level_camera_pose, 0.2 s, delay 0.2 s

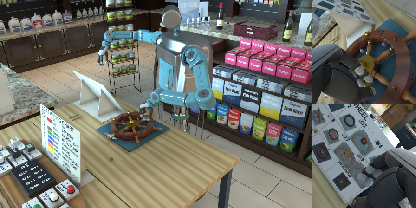R -428 727 2082, 0 100 0, -51 0 -86, 32, tips 15 23 124, 21 71 126, 4 71 125. L -81 875 1475, 0 100 -1, 79 0 -62, 7, tips 14 -35 124, 21 -56 126, 3 -57 125. Base. Camera 991, -1 47 88, 100 3 0
R393682770500600500449500414032t500500500i500500500m500500500 L480719619500600499579500438007t500500500i500500500m500500500 B500500500

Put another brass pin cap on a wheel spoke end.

L486723623500600500570500429000t502486496i500510496m500504498
